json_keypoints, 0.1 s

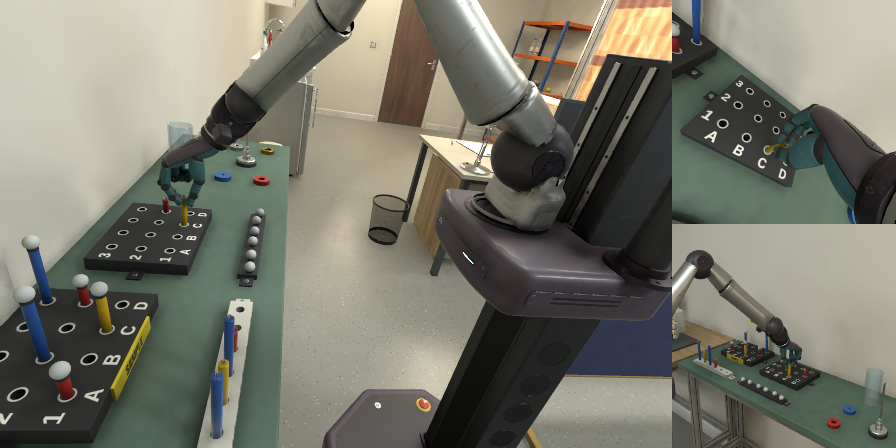R 633 -177 934, 0 0 -100, 100 -1 0, 5, tips 17 38 124, 22 56 121, 3 60 121, -10 40 66, -22 39 59. Base. Camera 455 516 1283, -17 -87 -47, -98 11 15
{"arm": {"points": [632.9, -177.5, 1053.5, 620.7, -176.9, 933.5, 645.4, -177.1, 933.5], "thumb": [16.7, 38.2, 124.4], "index": [21.8, 56.2, 121.4], "middle": [3.1, 59.7, 121.1], "ring": [-9.8, 40.3, 66.4], "little": [-21.6, 39.4, 59.3]}, "base": [0.0, 0.0, 0.000]}

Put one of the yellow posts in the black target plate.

{"arm": {"points": [632.6, -176.0, 1076.8, 610.1, -175.3, 956.8, 655.5, -175.7, 956.8], "thumb": [15.7, 23.2, 124.4], "index": [22.8, 70.2, 124.4], "middle": [3.1, 71.7, 124.1], "ring": [-9.8, 40.3, 66.5], "little": [-21.4, 39.4, 59.2]}, "base": [-0.1, 0.1, 0.000]}
